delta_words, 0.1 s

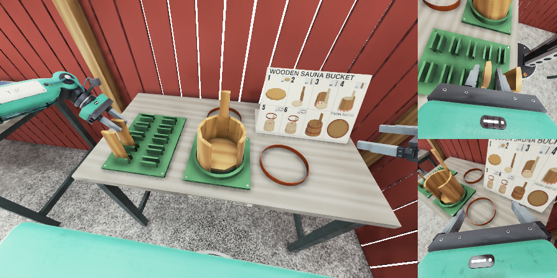R 449 324 302, -44 54 72, 85 1 52, 110. L -344 438 472, 68 72 -15, -15 -6 -99, 38. Base. Camera 1389, 0 74 67, 100 0 0

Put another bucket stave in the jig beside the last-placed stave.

R right 0 L right 0 B500500500
